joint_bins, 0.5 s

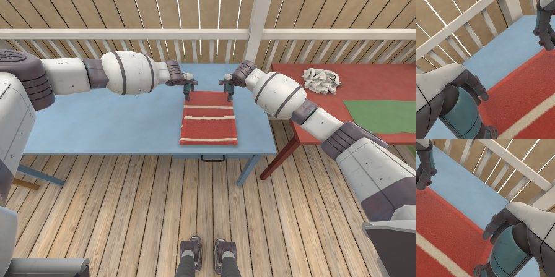R joints 63 31 -60 84 32 -62 42, 829 -115 874, 3 1 -100, 99 11 3, 55, tips 21 20 153, 30 95 155, 6 96 155. L joints 93 34 -107 82 45 -42 65, 834 110 873, 3 -1 -100, -99 16 -3, 55, tips 21 -20 153, 30 -96 154, 6 -96 154. Torso joints 541. Base. Head 0 58. Camera 133 0 1504, 53 0 -85, 0 -100 0

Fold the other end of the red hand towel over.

147 101 128 64 152 136 96 118 128 128 128 128 128 128 128 128 128 127 97 128 62 190 137 66 118 128 128 128 128 128 128 128 128 128 128 128 128 128 128 128
